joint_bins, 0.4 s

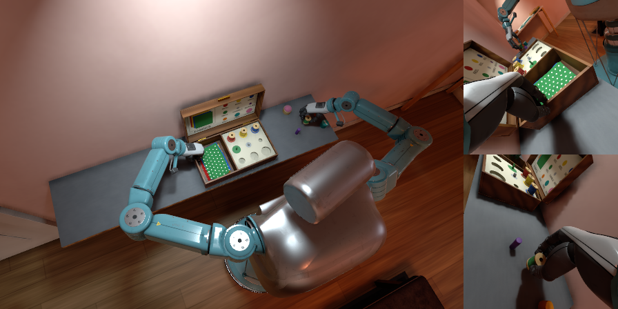R joints 59 78 -58 110 93 -50 -22, 473 -334 62, 1 0 -100, 69 73 0, 23, tips 15 27 124, 21 65 126, 4 65 126. L joints 94 60 -95 98 118 -59 -62, 477 234 66, 1 0 -100, -2 100 0, 0, tips 15 -37 124, 23 -52 126, 3 -53 125. Torso joints 252. Base. Camera 69 347 1136, 32 -23 -92, -40 -91 9

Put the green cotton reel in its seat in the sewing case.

141 124 136 145 120 110 154 21 127 128 128 128 128 128 128 128 128 128 128 128 128 128 128 128 0 128 128 128 128 129 127 128 127 129 128 128 128 128
